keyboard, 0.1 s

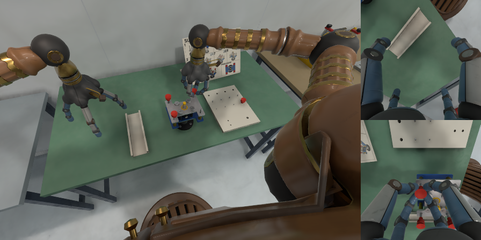R 71 582 573, 0 100 1, -46 1 -89, 23, tips 0 -22 177, 22 0 177, 1 21 177, -21 0 177. L -354 526 392, 0 100 0, 30 0 -95, 195, tips 0 110 179, 110 0 179, 0 -110 179, -109 0 179. Camera 770, 0 83 56, 100 0 0

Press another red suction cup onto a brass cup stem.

R> d1 r1 q1 x13 thumb 0 -10 6 index 13 0 9 middle 0 13 9 ring -13 0 9
